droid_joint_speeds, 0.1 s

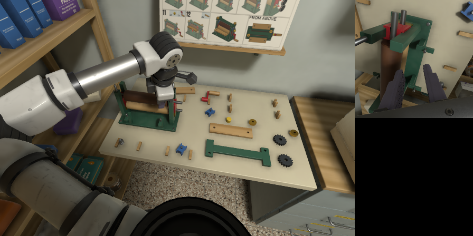R joints -79 100 80 123 92 92 21, 665 152 182, 22 19 -96, -88 -40 -28, 30. Torso joints 677. Base. Head 10 50. Camera 246 14 604, 64 12 -76, 18 -98 0

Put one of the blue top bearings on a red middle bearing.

[-0.03, -0.11, 0.08, 0.21, -0.08, -0.03, -0.87, 0.84, 0.000, 0.000, 0.000, 0.00, 0.00, 0.00]
